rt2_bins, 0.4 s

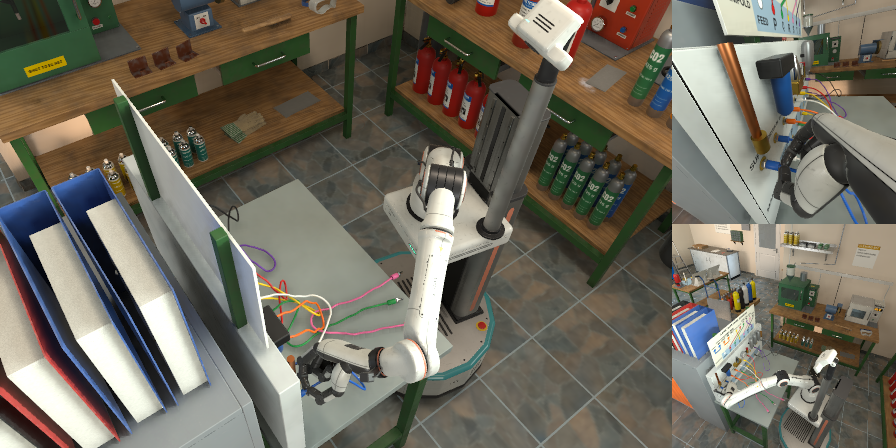R 678 470 191, 66 15 -74, 22 -98 0, 0, tips 24 59 154, 26 79 156, 9 64 89, -14 61 79, -31 60 72. Base. Camera 830 953 1409, -26 -58 -77, -92 39 1

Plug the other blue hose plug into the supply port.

0 125 128 128 128 128 127 255 127 123 132 126 133 132 128 128 128 128 128 128 128 128 127 128 128 128
